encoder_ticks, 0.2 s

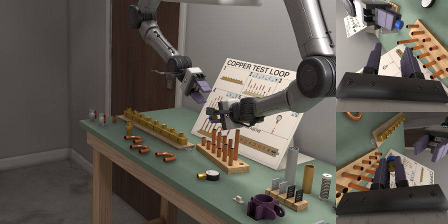R joints -9 39 -75 106 99 -11 -12, 61 -6 189, 0 93 -37, 0 37 93, 14. L joints 11 57 -96 122 4 -3 93, 83 97 243, 0 -88 -47, 0 47 -88, 40. Torso joints 722. Base. Camera -902 -1077 586, 56 79 -26, 82 -57 5
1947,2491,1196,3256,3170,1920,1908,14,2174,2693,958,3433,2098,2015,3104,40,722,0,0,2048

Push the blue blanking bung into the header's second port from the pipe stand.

1865,2466,1339,3236,3408,1762,1649,0,2174,2665,962,3377,2100,2150,3107,40,722,0,0,2048
